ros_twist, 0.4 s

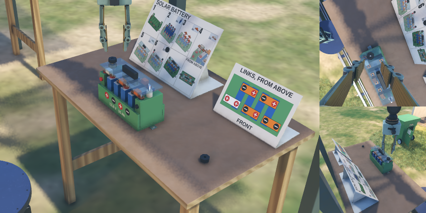R 520 -404 1040, 0 -1 -100, 85 -53 0, 56. Base. Camera -320 -1713 1787, 53 65 -55, 79 -61 3

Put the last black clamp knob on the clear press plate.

twist: {linear: {x: 0.012, y: -0.225, z: -0.011}, angular: {x: 0.00, y: 0.00, z: 0.83}}
gripper: {position: 0.056}
cmd_vel: {linear: {x: 0.000, y: 0.000}, angular: {z: 0.000}}
